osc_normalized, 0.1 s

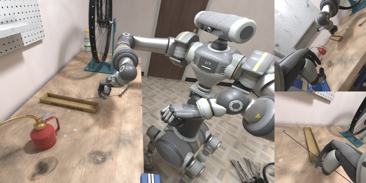R 631 -271 991, 37 0 -93, -8 -100 -3, 0, tips 15 33 90, 16 43 91, 6 37 58, -8 35 51, -18 34 47. L 589 69 1070, 29 -19 -94, -49 81 -32, 4, tips 14 -27 91, 15 -51 92, 6 -37 62, -8 -34 55, -18 -33 50. Camera 938 215 1413, -64 -55 -54, -71 69 13

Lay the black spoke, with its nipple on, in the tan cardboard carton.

[0.023, -0.067, 0.003, 0.029, -0.015, -0.091, 0.99, 0.000, 0.000, 0.000, 0.000, 0.000, 0.000, 0.000, 0.000, 0.000, 0.000, 0.000, 0.000, 0.000, 0.000, 0.000, 0.000, 0.000, 0.000, 0.000, 0.000, 0.000, 0.90, 0.000, 0.000, 0.000, 0.000, 0.000, 0.000, 0.000, 0.000, 0.000, 0.000, 0.000, 0.000, 0.000, 0.000, 0.000]
